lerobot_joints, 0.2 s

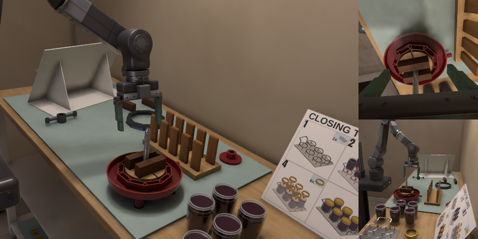R joints 15 30 94 -15 55 -88, 478 -225 190, -2 -22 -98, 99 -13 1, 110. Torso joints 520. Base. Camera -44 -929 600, 63 66 -40, 75 -66 10
{"j1.pos": 14.7, "j2.pos": 30.2, "j3.pos": 93.9, "j4.pos": -15.4, "j5.pos": 54.8, "j6.pos": -88.5, "grip.pos": 100, "t1.pos": 520.5, "forward.pos": 0.0, "left.pos": 0.0, "turn_left.pos": 0.0}

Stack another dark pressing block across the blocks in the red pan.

{"j1.pos": 8.9, "j2.pos": 31.6, "j3.pos": 90.8, "j4.pos": -13.5, "j5.pos": 59.1, "j6.pos": -78.0, "grip.pos": 100, "t1.pos": 520.4, "forward.pos": -0.2, "left.pos": 0.0, "turn_left.pos": 0.0}
